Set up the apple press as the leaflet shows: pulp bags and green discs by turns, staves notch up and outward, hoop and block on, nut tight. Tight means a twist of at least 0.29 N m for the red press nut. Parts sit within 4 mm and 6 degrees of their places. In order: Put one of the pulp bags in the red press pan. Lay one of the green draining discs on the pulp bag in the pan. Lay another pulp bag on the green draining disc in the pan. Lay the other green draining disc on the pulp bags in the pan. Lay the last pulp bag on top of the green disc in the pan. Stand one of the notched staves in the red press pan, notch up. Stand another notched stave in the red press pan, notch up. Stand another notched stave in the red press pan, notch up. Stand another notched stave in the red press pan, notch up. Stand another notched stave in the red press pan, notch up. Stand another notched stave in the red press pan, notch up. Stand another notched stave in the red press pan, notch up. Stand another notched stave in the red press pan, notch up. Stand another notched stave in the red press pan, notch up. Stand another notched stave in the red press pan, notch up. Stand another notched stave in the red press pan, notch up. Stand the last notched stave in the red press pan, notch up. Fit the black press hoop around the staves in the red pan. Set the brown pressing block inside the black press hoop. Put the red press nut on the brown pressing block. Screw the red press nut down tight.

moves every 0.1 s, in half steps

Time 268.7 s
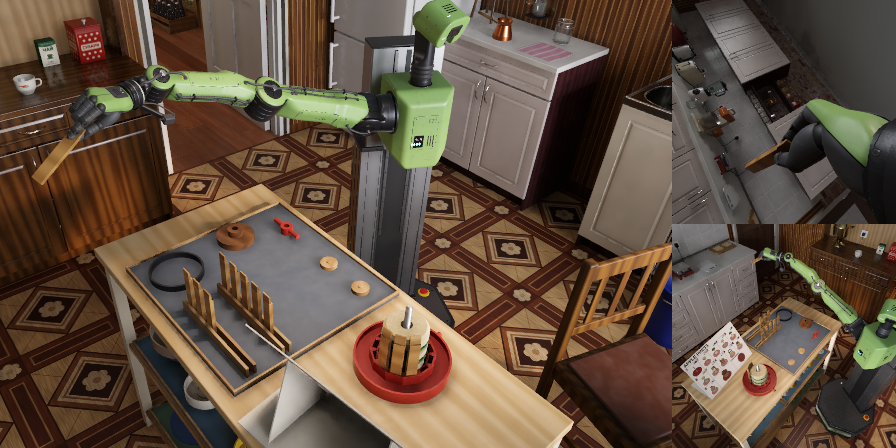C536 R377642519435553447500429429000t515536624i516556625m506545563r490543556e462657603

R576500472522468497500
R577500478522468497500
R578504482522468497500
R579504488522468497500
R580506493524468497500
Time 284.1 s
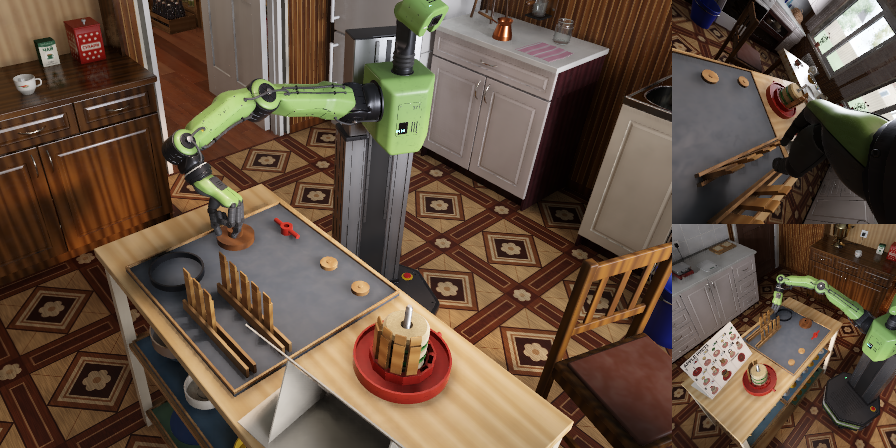C536 R444711533498596471597495475012t515528624i515566626m507544574r490540566e458661611

R500396498496508501500i500501500
R492400491492514500500
R485414485487522499500
R472448473483528497500
R464480465479530496500
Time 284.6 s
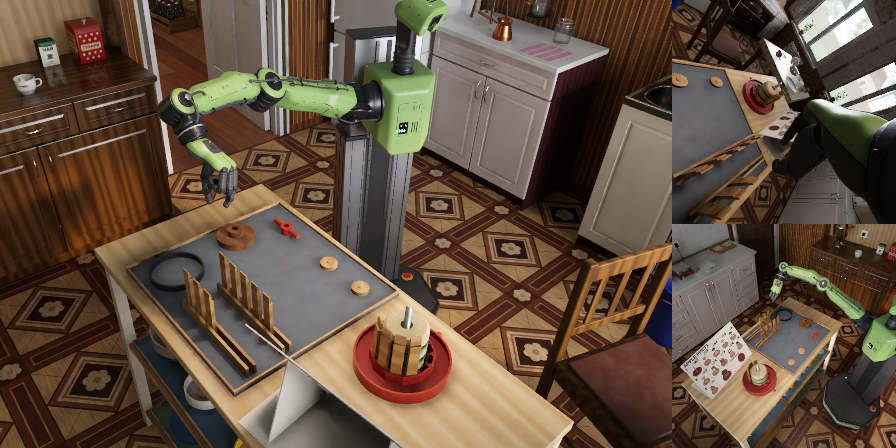C536 R442686530494593465592492463015t515526624i515568626m507544575r490540566e460655611

R457498460477532497500
R453500461477532497500
R454498465476532495500
R454498467476532495500
R453496469476532495500
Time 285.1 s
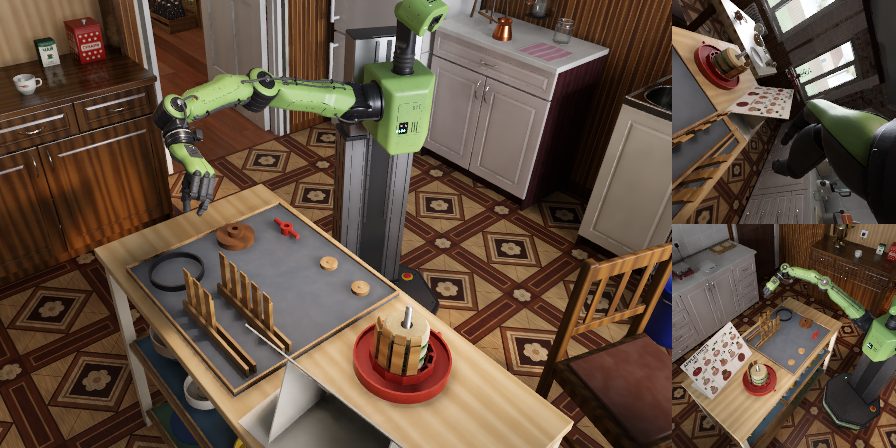C536 R429685519484584448576477439015t515526624i515568626m507544575r490540566e456657615

R451496471478532494500
R450496476478532494500
R450494478478532494500
R449494482478532494500
R450494484478532492500
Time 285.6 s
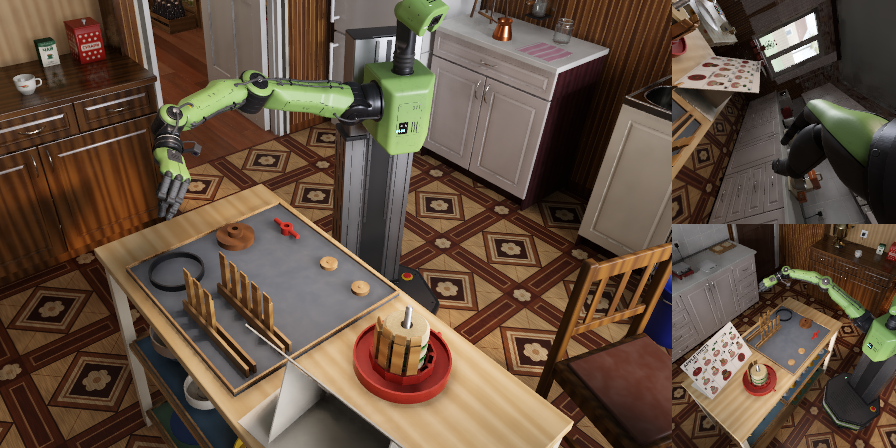C536 R417683513474576440557462427015t515526624i515568626m507544575r490540566e452660619

R449496488478532492500
R451496492480532492500
R450496496480532492500
R453496498480532492500
R451498502480532492500
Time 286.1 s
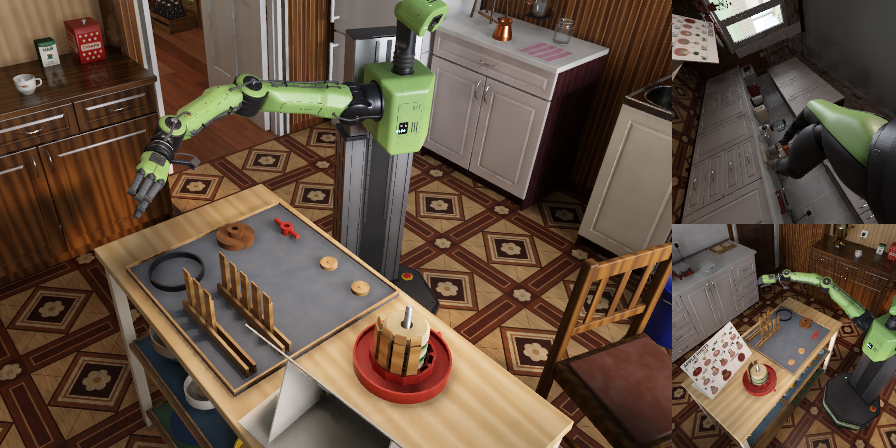C536 R402682511460566436529443423015t515526624i515568626m507544575r490540566e448665623

R452498506480532490500
R451500512480532490500
R450502516480532492500
R444506524480532492500
R439510533480532492500
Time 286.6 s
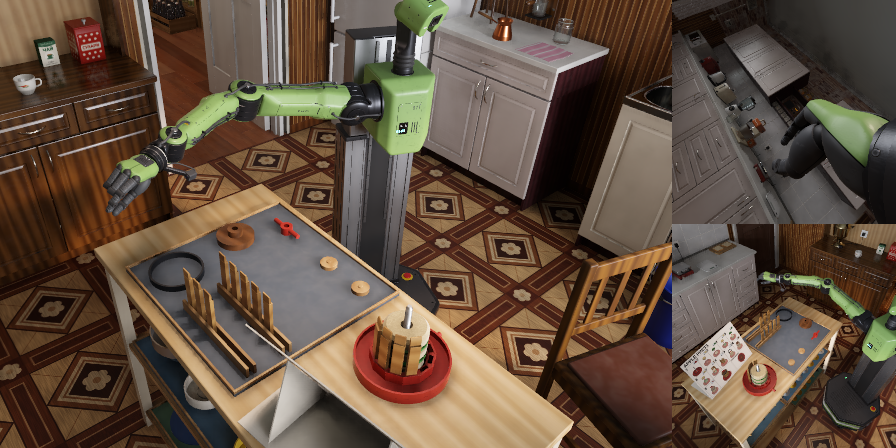C536 R388682514447558438501428431015t515526624i515568626m507544575r490540566e445671626

R438518537482534492500
R443526540483534489500
R451538541487534486500
R459548537489534486500
R472556530492532483500
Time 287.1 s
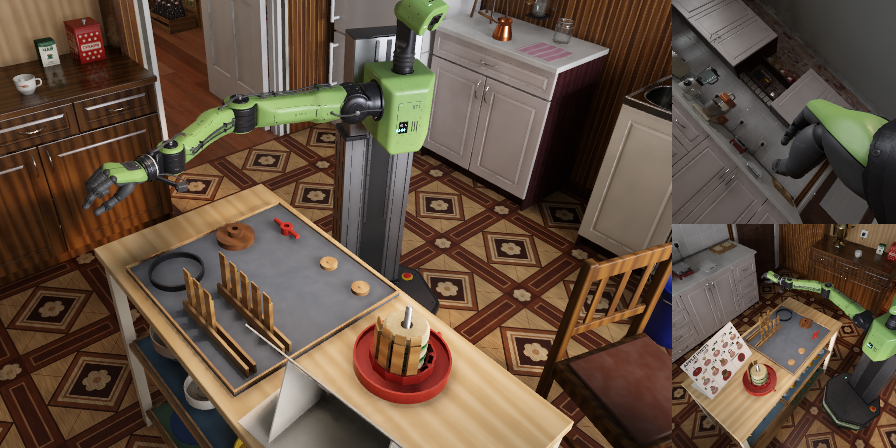C536 R374689524437556447477421443015t515526624i515568626m507544575r490540566e441683630

R483568524494532479500e503576493
R499570513497530476500e512580481
R517576503499526474500e521572473
R537572492502524471500
R554568485506520468500
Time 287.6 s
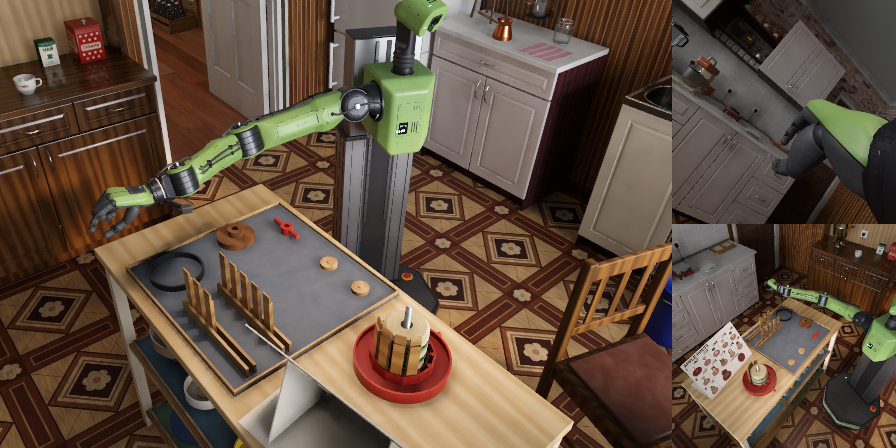C536 R374710528439570463444429457015t515526624i515568626m507544575r490540566e445702625

R572560473508514468500
R585552466510510467500
R592538462510506469500
R598526459510500469500
R600512459511496473500
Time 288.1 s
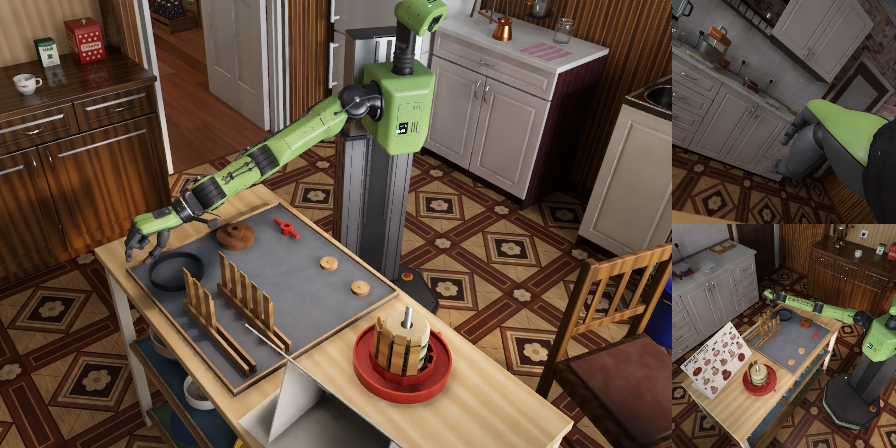C536 R397723519459588474424452457015t515526624i515568626m507544575r490540566e457712612

R604502460511494473500
R602492462509492476500
R603486464510490478500
R602478469510488480500
R602470471508486480500
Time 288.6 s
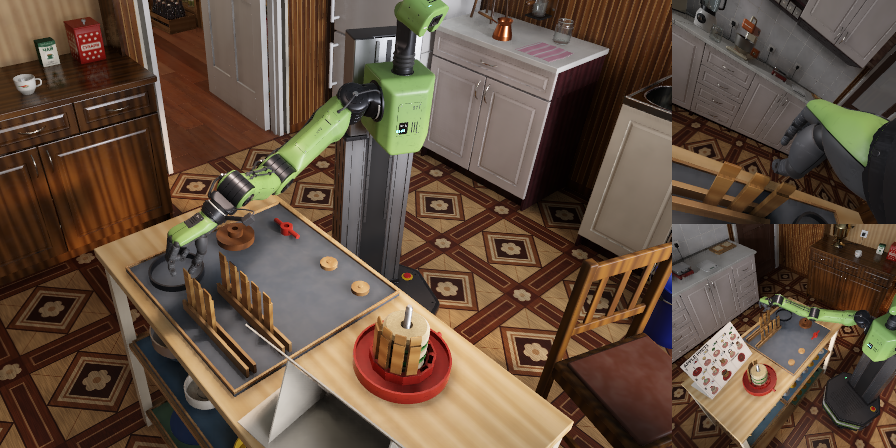C536 R425721510481596480419473448015t515526624i515568626m507544575r490540566e469711599

R601464473508484482500
R599458477509484484500
R598454482507482484500
R599452485507482484500
R601454487507482486500
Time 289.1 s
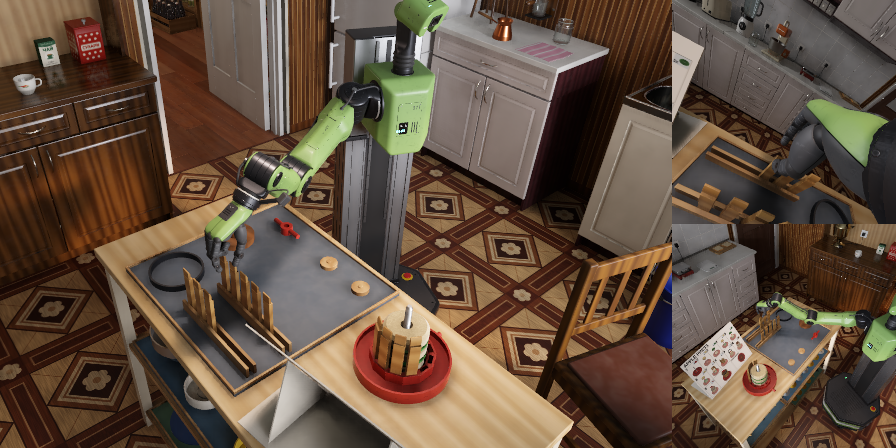C536 R452711505498599485425489434015t515526624i515568626m507544575r490540566e481706589

R600468489506484489500
R582516491504492491500
R558562492505502495500
R529584494504506497500
R511574496502508500500
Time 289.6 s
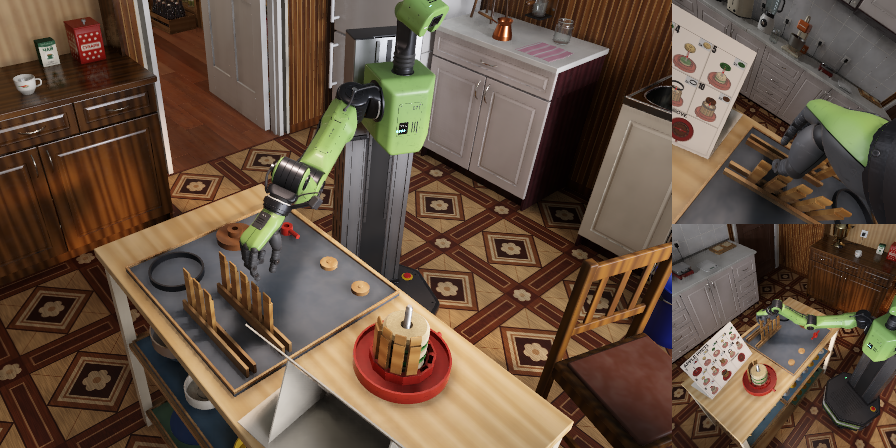C536 R470717503505599489428496431015t515526624i515568626m507544575r490540566e489711587

R502552500500506500500
R500530500500504500500
R500514500
hold
hold
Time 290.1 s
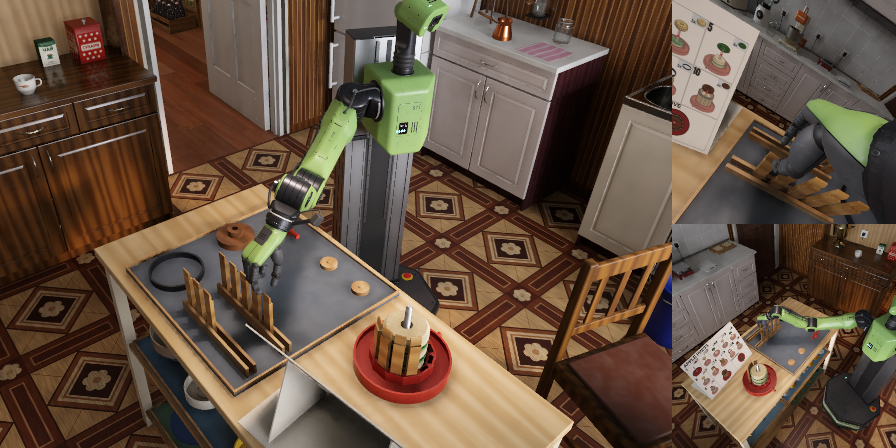C536 R470725503505599490426497433015t515526624i515568626m507544575r490540566e489715589

hold
hold
hold
R502516502500502500500
R505534503
R504542501502502500500
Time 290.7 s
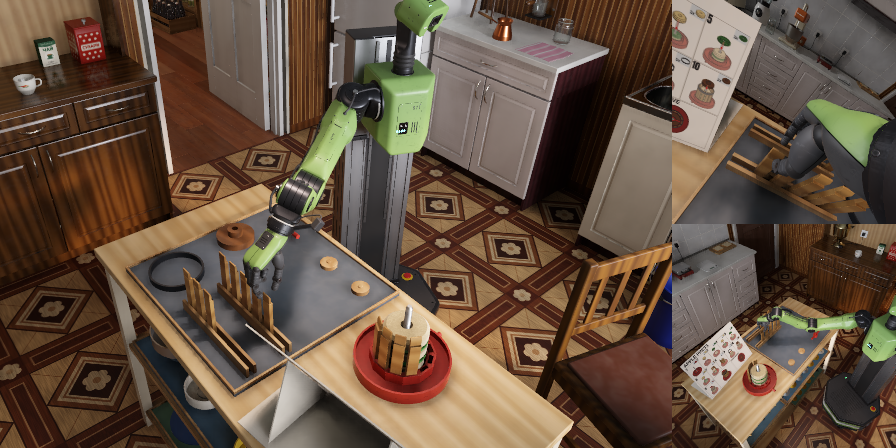C536 R471730503505599490425497434015t515526624i515568626m507544575r490540566e489717590

R500540502502502500500
R500536500
R500530500500502500500
R500518500
hold
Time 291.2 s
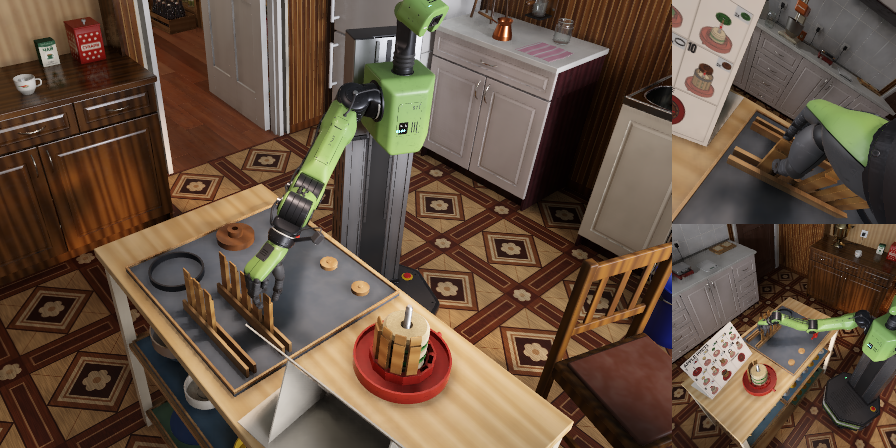C536 R471737503504599490424497435015t515526624i515568626m507544574r490540566e489721591

hold
Rt500504500i500495500
Rt500505500i500494500
Ri500494500
Rt500504500i501494500
Rt500503500i501494500
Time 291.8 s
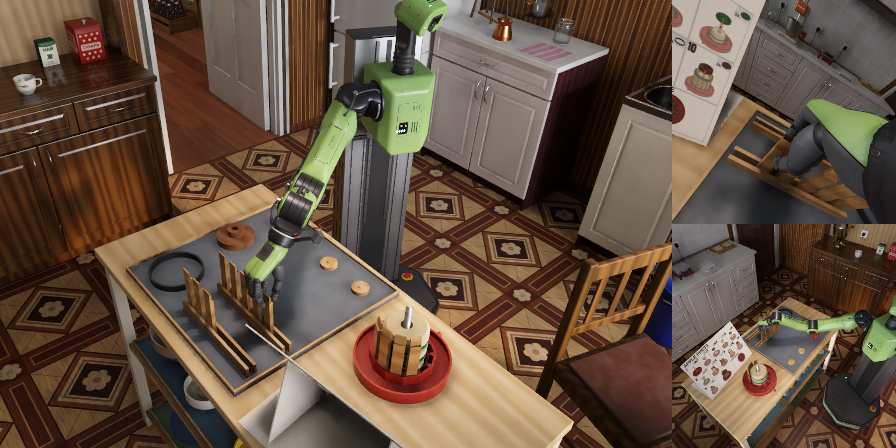C536 R471737503504599490424497435006t515531624i515561626m507543574r490540566e489721591

Rt500504500i501494500
Rt500504500i501494500
Rt500504500i500499499
Rt500501500i500497499
Rt500504499i501492498m499500500r500500499
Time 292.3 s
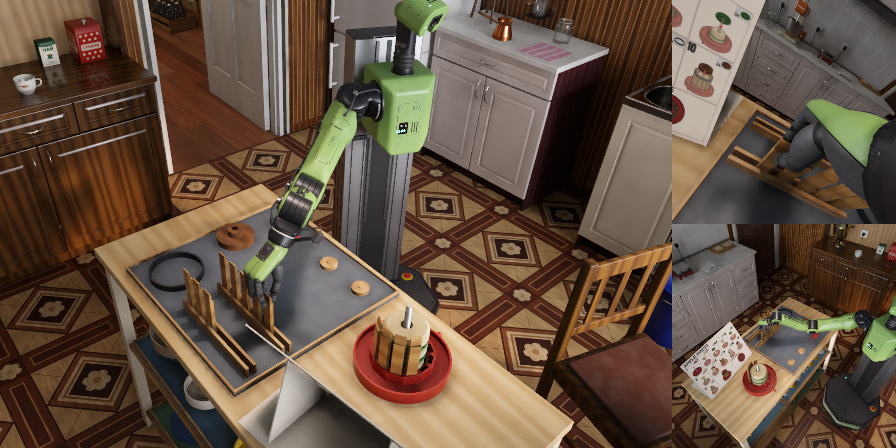C536 R471737503504599490424497435001t515535625i516557626m507543574r490540566e489721591

Rt501508497i502488496m500500497r500500497
Rt501511496i502485495
Ri502487495m500500497r500500497
Rt501512496i502489496m500500497r500500497
Rm500500497
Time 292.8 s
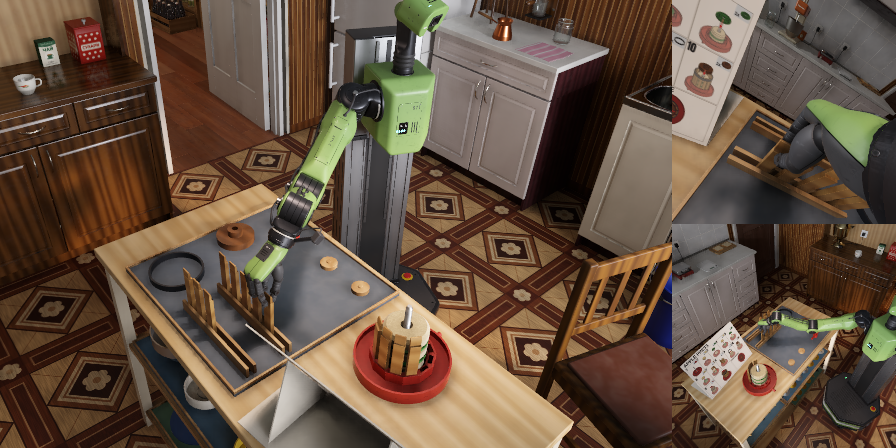C536 R471737503504599490424497435000t515534624i516554626m506543570r490540562e489721591

Rm500500497r500500497
hold
R502498500m500500497r500501497
R502488500
R500474500500498500500
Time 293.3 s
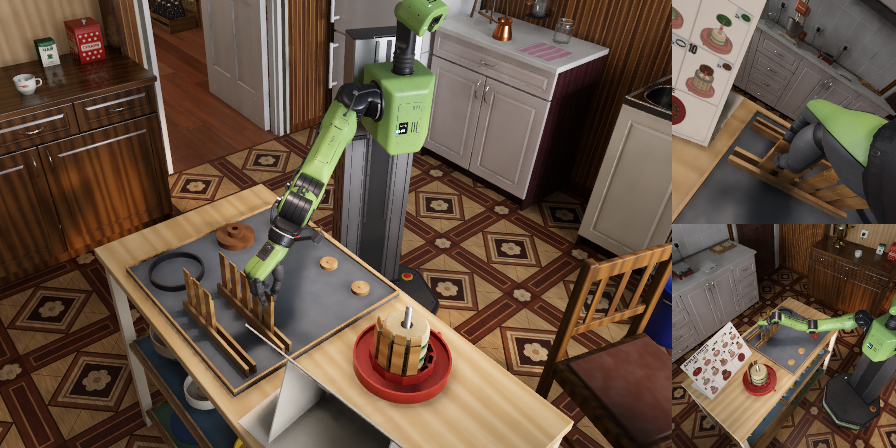C536 R471735503505599490424497435000t515535624i516554626m506544565r490541558e489721591

R500460502m500501498r500501498
R500456502500498500500
R500464500498498500500
R500476500500498500500
hold
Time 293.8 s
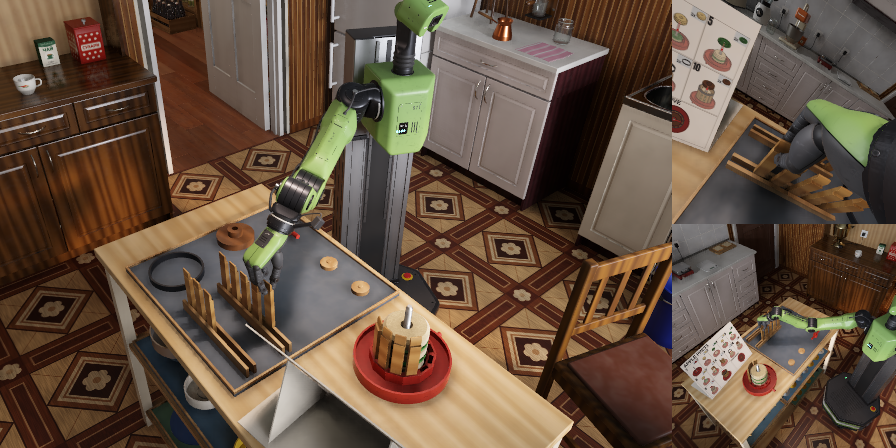C536 R471727503505599490426497433000t515535624i516554626m506545564r490542556e489716589

hold
hold
hold
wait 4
R501478496491498504500
R502454491481494508500
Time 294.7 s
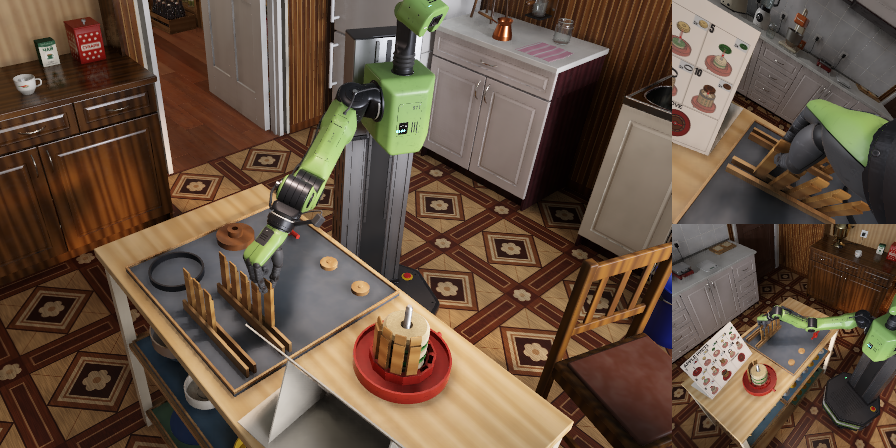C536 R471724502503599486426493433000t515535624i516554626m506545564r490542556e489716589

R502438491474492514500
R500432492469490517500
R494436493467492517500
R489444498467494517500
R482454502467494519500
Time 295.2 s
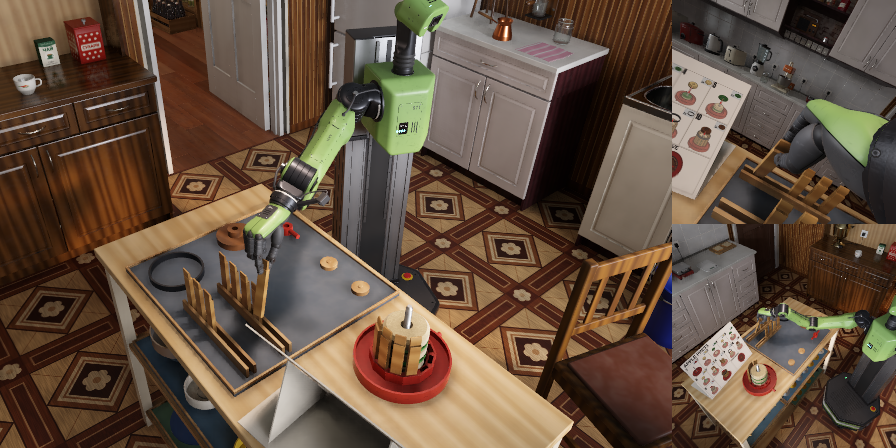C536 R469709500493592462434467433000t515535624i516554626m506545564r490542556e484719593

R477466507468494521500
R471478510468494521500
R469486510468492521500
R468496511470490521500
R470504514474486522500
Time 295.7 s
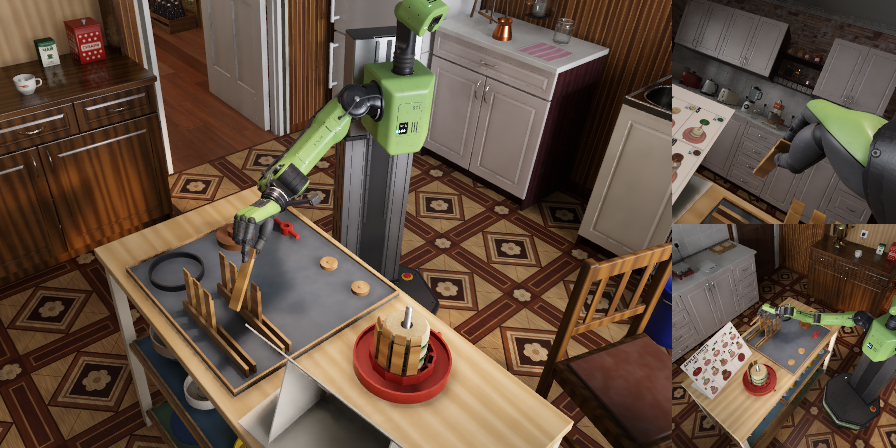C536 R460703502479573435449435444000t515535624i516554626m506545564r490542556e468724606

R472510514476480521500
R476514513480474521500
R486518511485470517500
R494518511493466514500
R502518510498464511500
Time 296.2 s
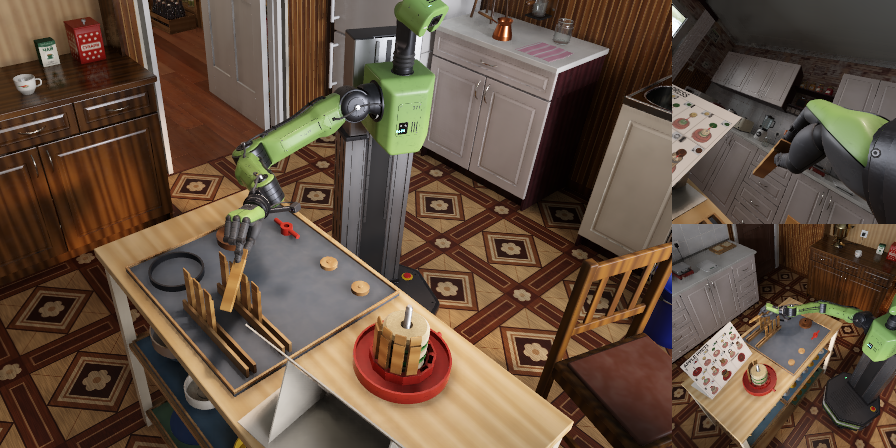C536 R456706504487560421475421444000t515535624i516554626m506545564r490542556e449715624

R506514509502462510500
R510510510508462507500
R514506509511462506500
R519502510513464505500
R518498508515464505500
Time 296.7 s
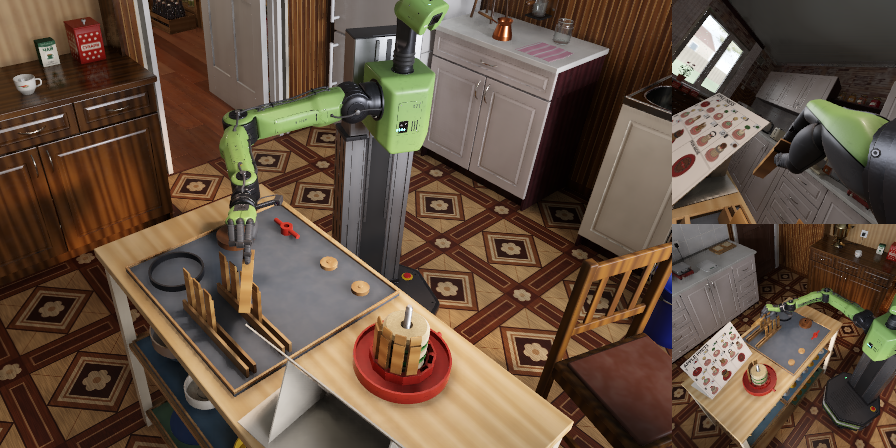C536 R461709507509566425500425434000t515535624i516554626m506545564r490542556e441693630

R518490508518466507500
R520486510520466506500
R523474512520468508500
R523474514522468508500
R522470516520468510500
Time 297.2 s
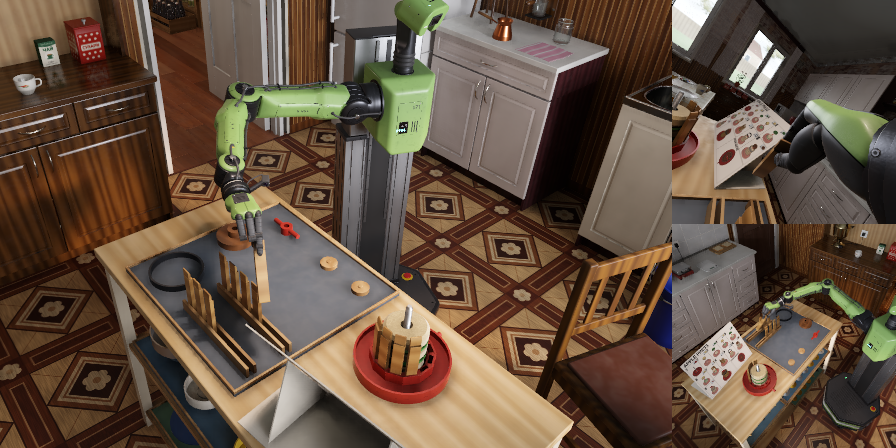C536 R466705510523578441523437426000t515535624i516555626m506545564r490542556e444672627

R522466516521470512500
R520460518519470514500
R521462522518470517500
R517468525518470517500t503511497m500500499r500501500
R514476526516470519500
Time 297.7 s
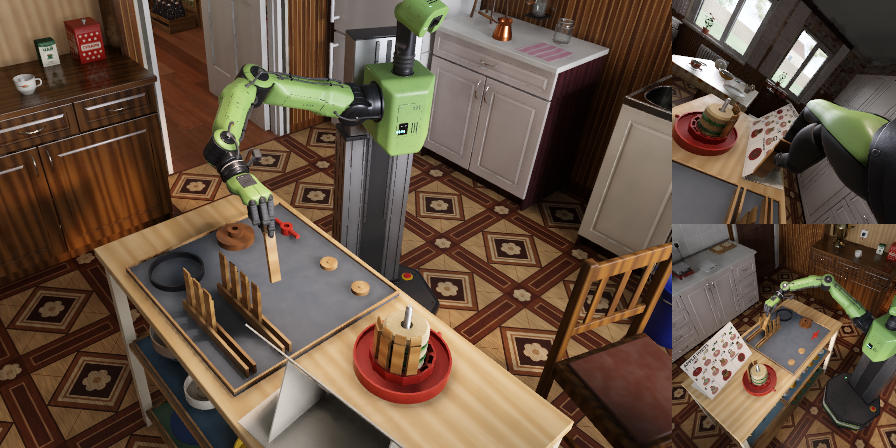C536 R471696517525590465554457427000t515535624i516554626m506545563r490543556e452657621

R510488527516472519500
R505500525515472521500t502512496
R501518526517472521500
R499538527517472521500
R495558526519472521500
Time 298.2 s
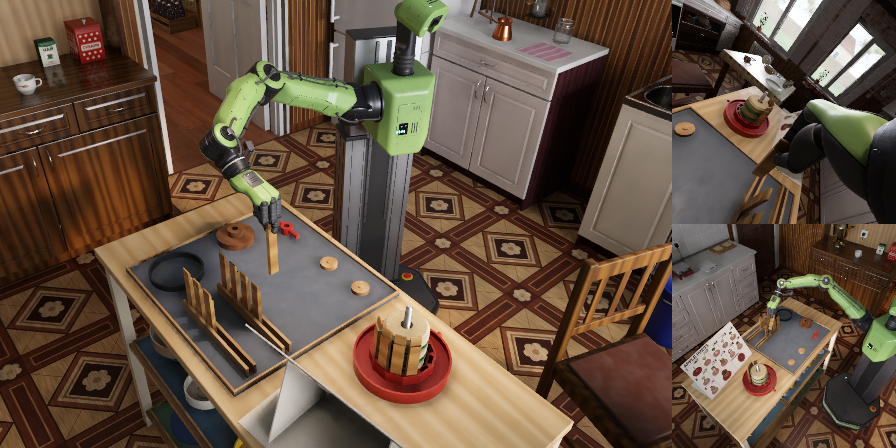C536 R472701524514598483577479440000t516535624i516555626m506545563r490543556e460652614

R493570526520474518500
R493568524519480514500
R492554520515486511500
R495530513508492507500
hold
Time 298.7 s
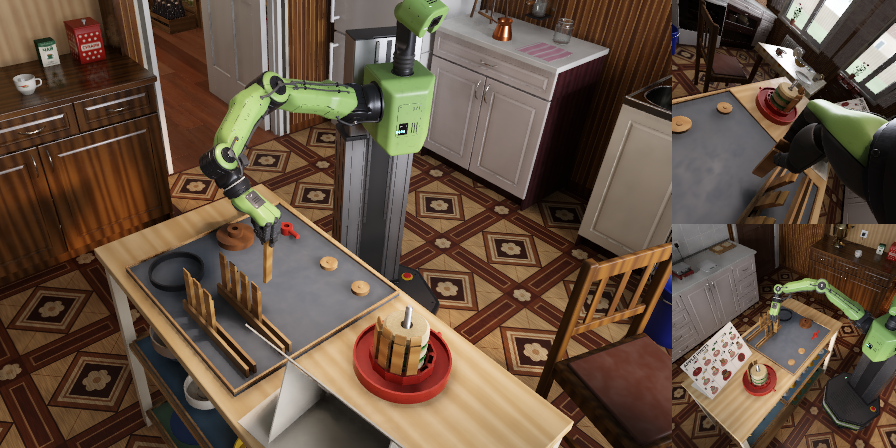C536 R469714529506600497586494450000t516535624i516555626m506545563r490543556e463656608

hold
R502498500500500502500
R502500500
hold
B501500501
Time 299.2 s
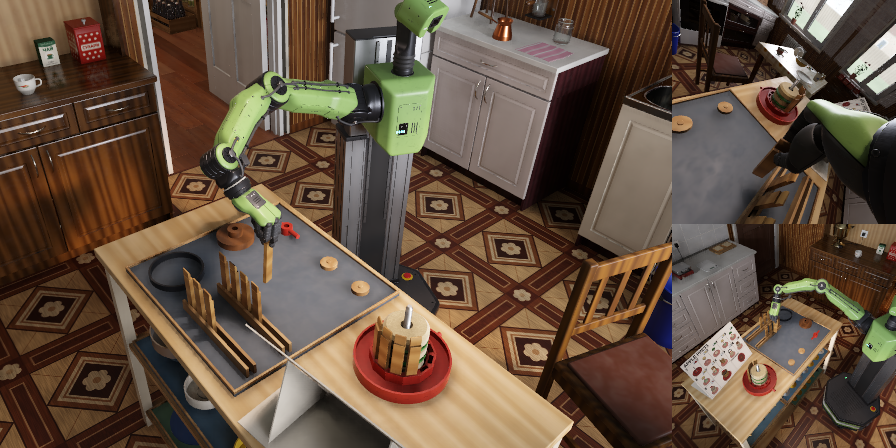C536 R469714529505600497586494450000t516535624i516555626m506545563r490543556e464656608

Rt501511496 B506500511
B514500528
R505500495 B524501547
R509502492 B531502560
B533502565
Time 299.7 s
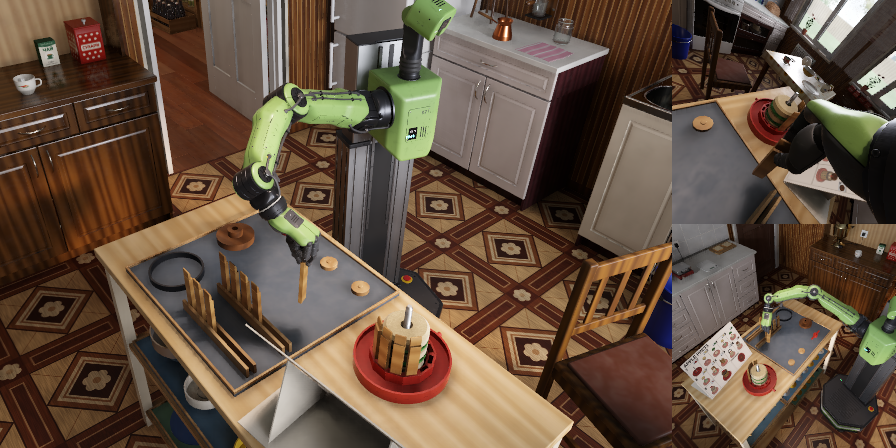C536 R497714509505600498592494462000t515535624i516555626m506545563r490543556e477656590

R506500501 B531502560
B526501549
R497496505 B517501532
R495498503
R491498504
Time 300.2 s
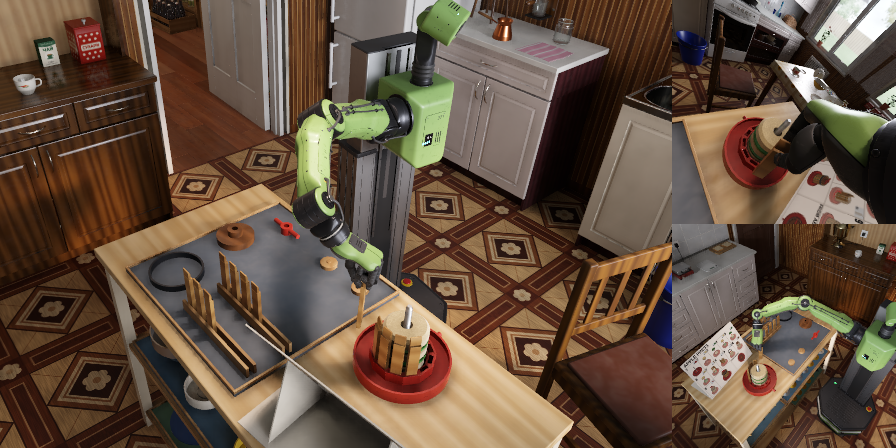C536 R525715494505600499597495474000t515535624i516555626m506545563r490543556e498655569

hold
hold
hold
R504500499
hold
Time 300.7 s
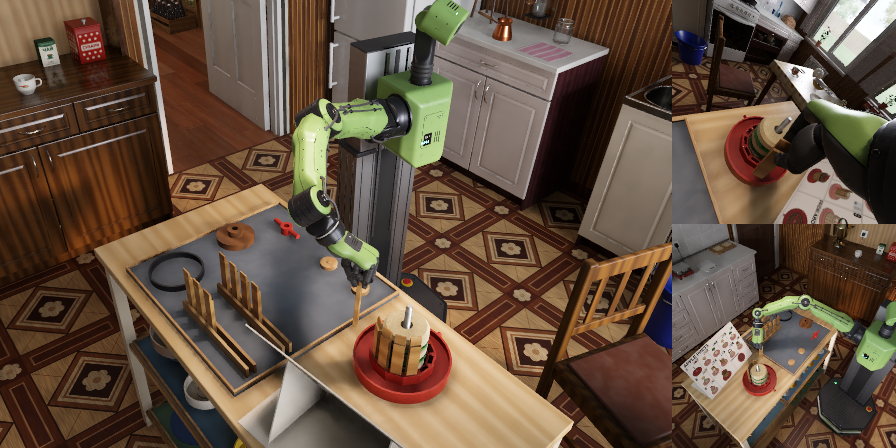C536 R523714495506600499596494474000t515535624i516555626m506545563r490543556e497656569

hold
hold
hold
hold
hold
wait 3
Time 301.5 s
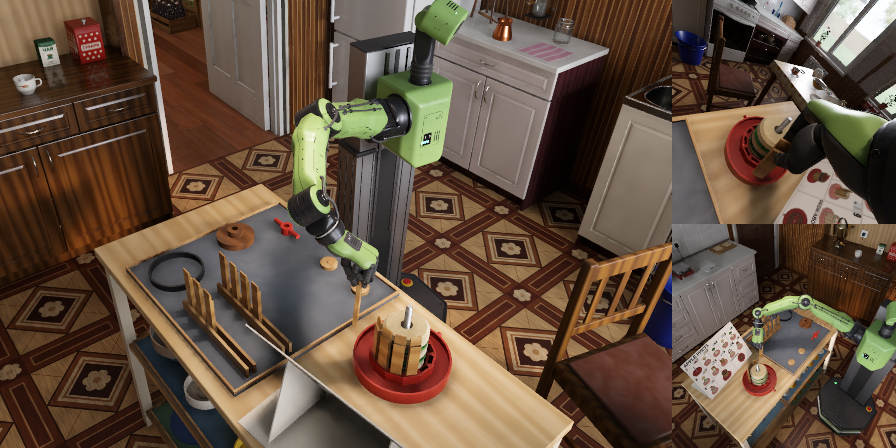C536 R523714495506600499596494474000t515535624i516555626m506545563r490543556e497656569

R522510496500506500500
R543522491498512500500
R553532491498516500500
R552538493496516501500
R540542498496512499500
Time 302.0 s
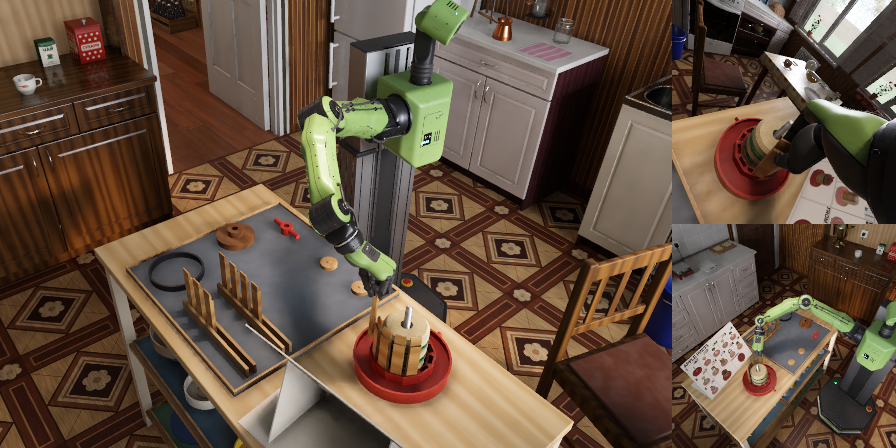C536 R534722493505600497593494463000t515535624i516555626m506545563r490543556e499654569

R525540503496506499500
R513530503496504501500
R508516500
R504506501498500500500
Rt500512497
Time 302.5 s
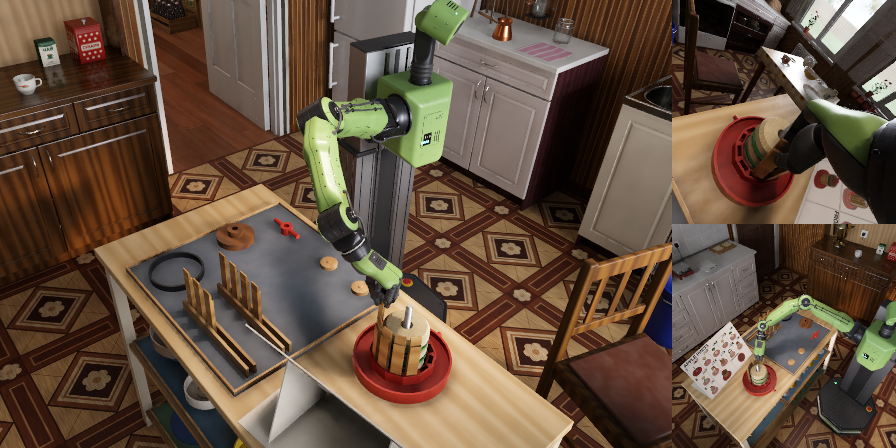C536 R536727494504600494592494461000t515535624i516555626m506545563r490543556e498655569

hold
R500500500
hold
hold
R500502502
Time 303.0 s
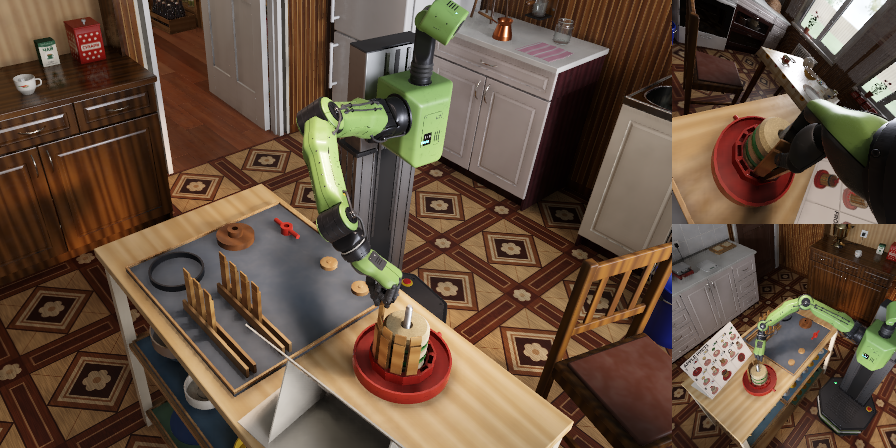C536 R536727494504600494592494461000t514535624i516555626m506545563r490543556e498655569

R500506502498498500500
R500510502
R500510502
R501506504
R501502506502500500500
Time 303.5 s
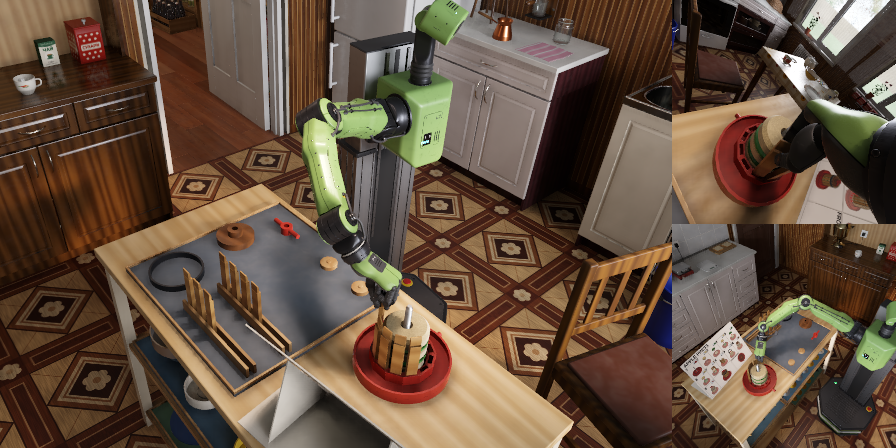C536 R536729494504600493592493462000t514535624i516555626m506545563r490543556e498655569

R499500504504500499500
R496500503
R498504502t503512496
R498506502
R497506496496498501500
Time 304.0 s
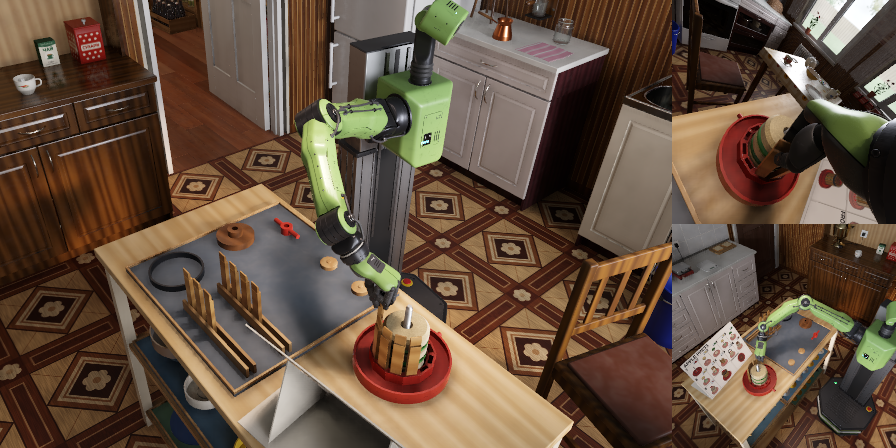C536 R536730495505600495592494462000t515535624i516555626m506545563r490543556e497656569

R498502492492498502500
R498502490490498502500
R498502490491500504500
R496506491493500504500
R498508492493498504500
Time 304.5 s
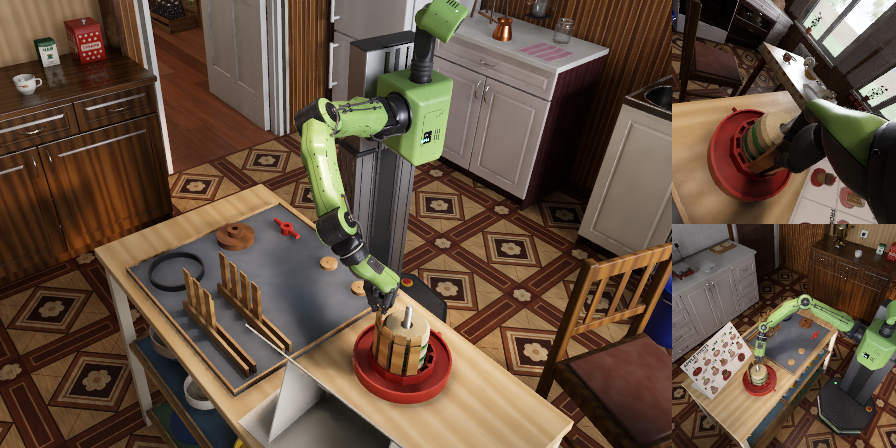C536 R535731492502599488593493463000t515535624i516555626m506545563r490543556e497655569

R499508494492498502500
R498504492494498501500
R499500496496500501500
R500500500
hold
hold
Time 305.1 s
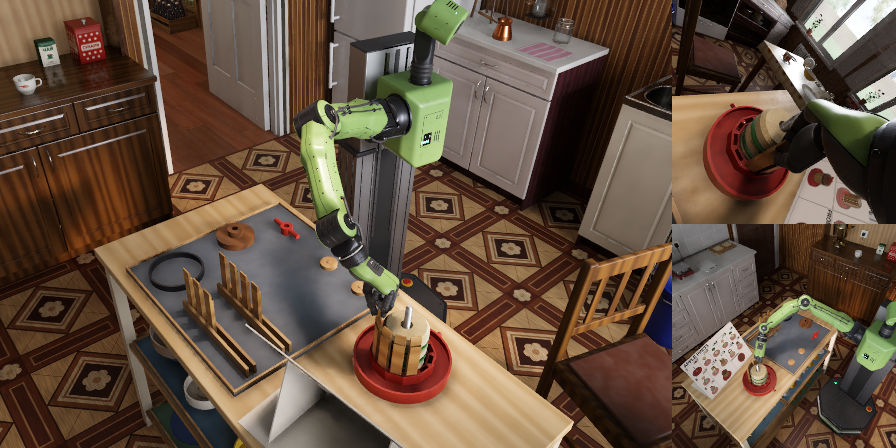C536 R534732491501599483593493465000t516535624i516555626m506545563r490543556e496657569

hold
hold
hold
R498500500
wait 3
Rt500506498i501494498
Rt499500500i500499500
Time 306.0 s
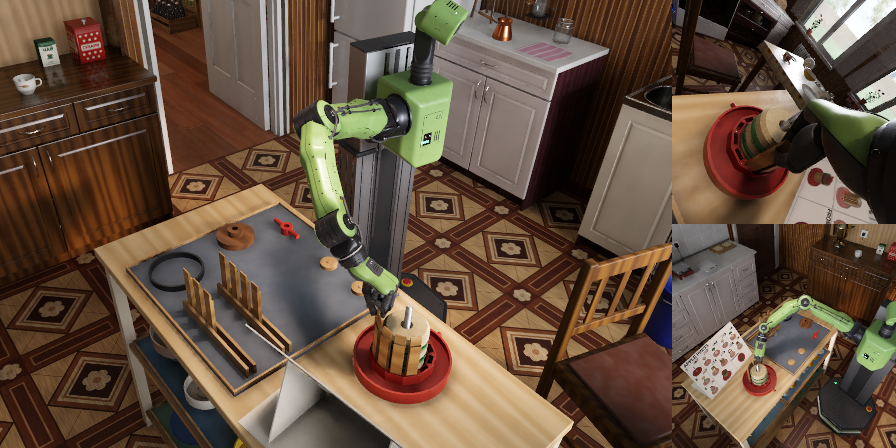C536 R534732491501599483593493465000t516535624i516555626m506545563r490543556e496657569

Rt500499500i500501500
Rt501497500i500503500
Rt501497500i500504500
Rt500494500i499509499m500500502r500499502
Rt500496500i499507499m500500504r500498506
Rt499499500m500499504r500497507
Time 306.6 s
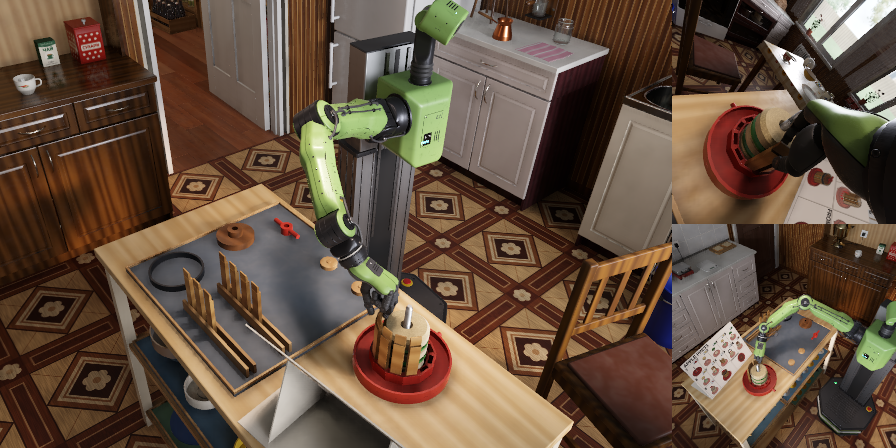C536 R534732491501599483593493465011t516528624i516563625m506545565r490542558e496657569

Rm500499507r500498506
Rr500500504
R500490500500498500500m500501504r500500503
R500474500502496500500m500500502
R500462500502494498500m500500502
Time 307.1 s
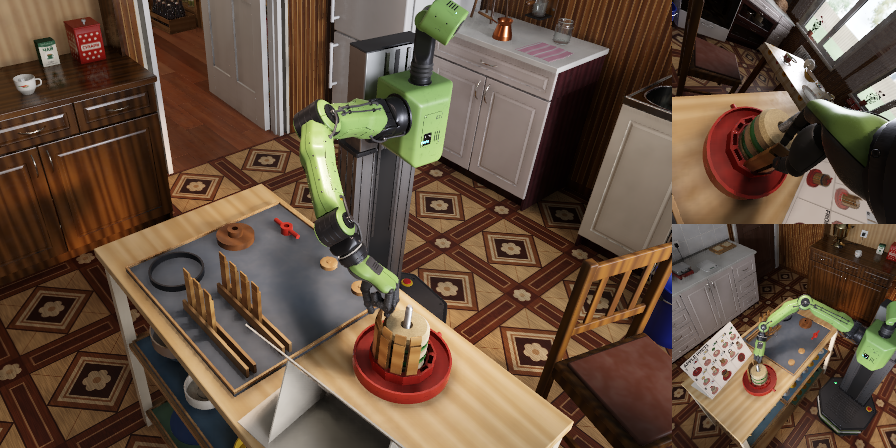C536 R534731491502599484594493466011t515529624i515565625m506544572r490540565e497656569

R500460500502494498500
R500470500m500500502
R500486502500498500500
R500498502500498500500
hold
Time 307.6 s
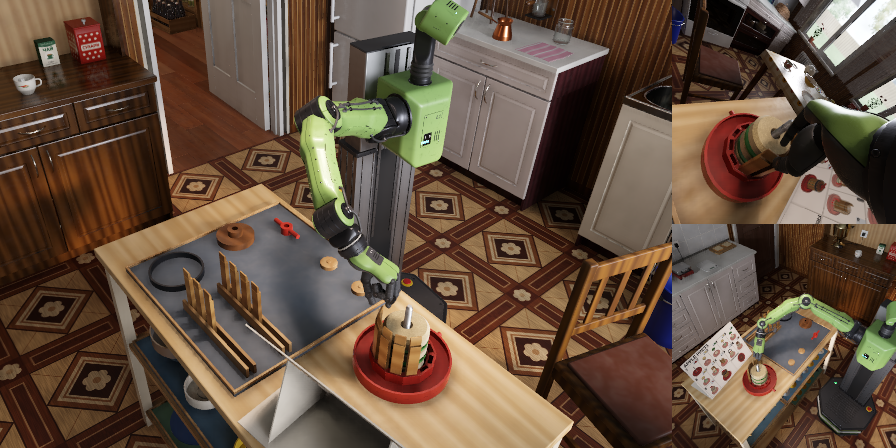C536 R534724491504599485595492469010t515529624i515565625m507543574r490540566e497654570

hold
hold
R493488485492504500500t500497500i500503500
R481474469481508498500
R470460455473512496500
R463454450468516494500
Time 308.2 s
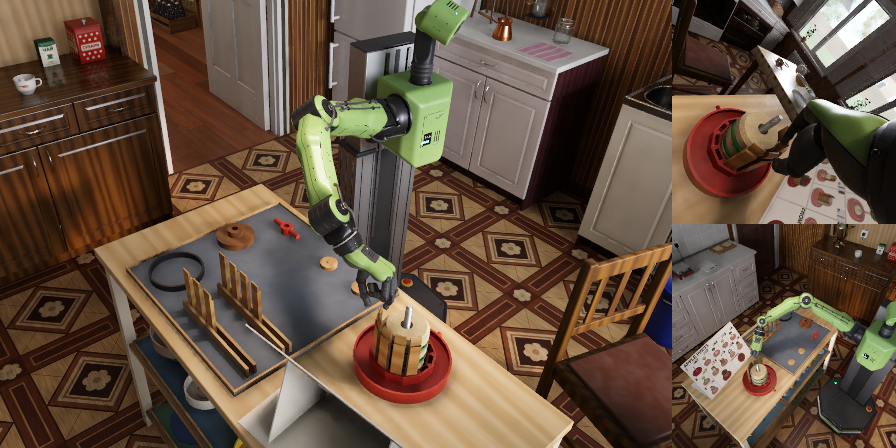C536 R531719485504596473593487466014t515526624i516567625m507544574r490540566e494655571

R458450447466518495500
R457448450466518495500
R451446453467518497500
R447446454467520497500
R444446458467522497500
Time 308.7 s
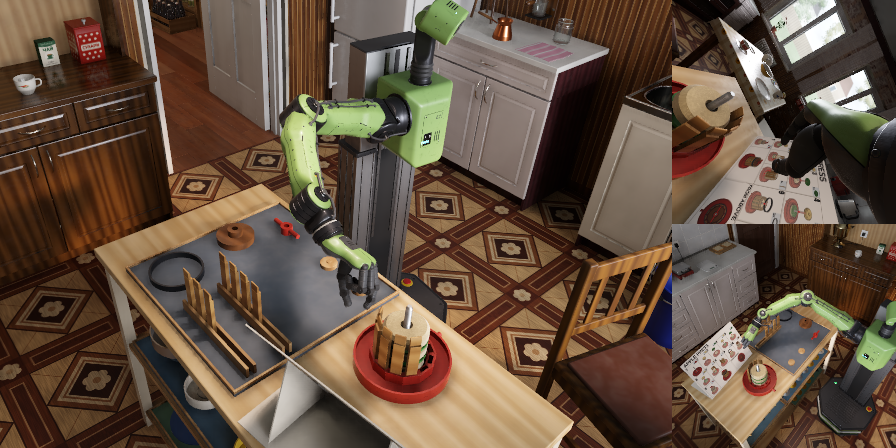C536 R520707472502586448587473458015t515526624i516568625m507544574r490540566e487657576

R441446461469522496500
R438446466471522498500
R434448469471524498500
R431448472471526498500
R428452476471526498500
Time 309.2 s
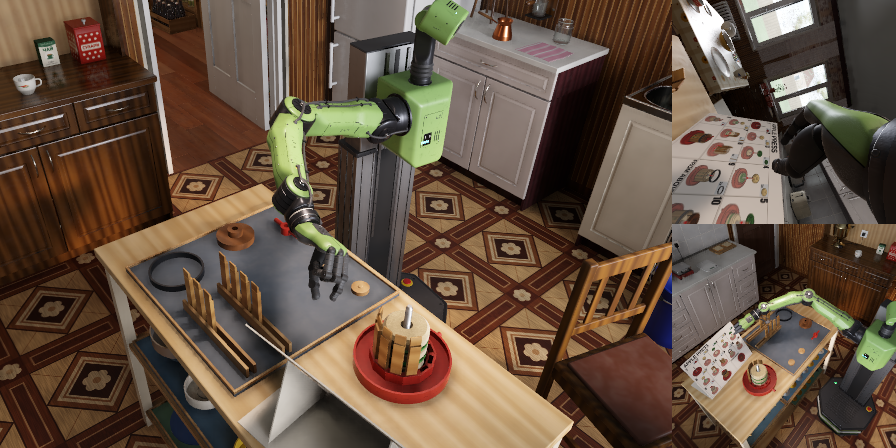C536 R501691462490567426575457450015t515526624i516568625m507544574r490540566e481660580

R425452481473528497500e477520515
R421456486475530497500
R420454490477530499500
R418466497479530498500
R416466499479532498500
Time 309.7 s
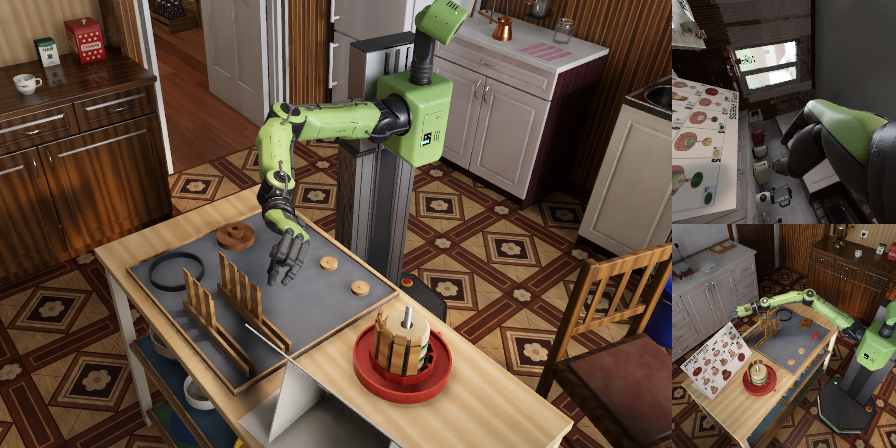C536 R480679458470550419560443443015t515526624i516568625m507544574r490540566e475666583

R415472503481534496500
R414476508483534495500
R413482514485536497500
R414486518487536497500
R417494521489536494500
